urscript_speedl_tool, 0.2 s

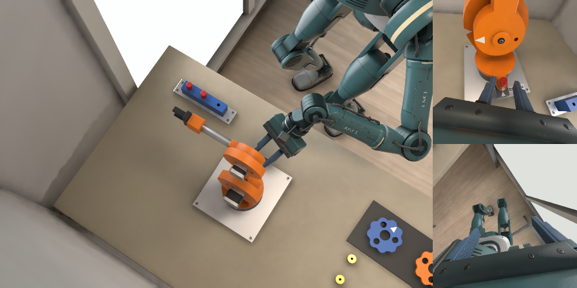R 103 1261 929, 0 100 0, -53 0 85, 110. L 56 1450 375, -61 67 -42, -57 -1 82, 36. Base. Camera 1548, -4 96 27, 100 5 0

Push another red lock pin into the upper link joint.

speedl(in_tool([0.000, 0.000, 0.000, 0.00, 0.00, 0.00]), a=5) # right
rq_move(0) # right
speedl(in_tool([0.048, 0.137, -0.062, -0.24, -0.11, 0.28]), a=5) # left
rq_move(171) # left
set_base([0.000, 0.000, 0.00])
